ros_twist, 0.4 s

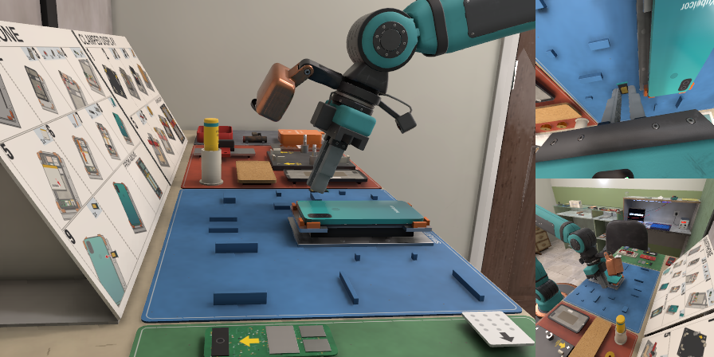R 613 3 50, 36 2 -93, -7 100 0, 14. Camera 751 679 240, -9 -96 -26, -100 8 3

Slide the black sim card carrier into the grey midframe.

twist: {linear: {x: -0.001, y: 0.003, z: -0.062}, angular: {x: 0.00, y: 0.00, z: -0.05}}
gripper: {position: 0.011}
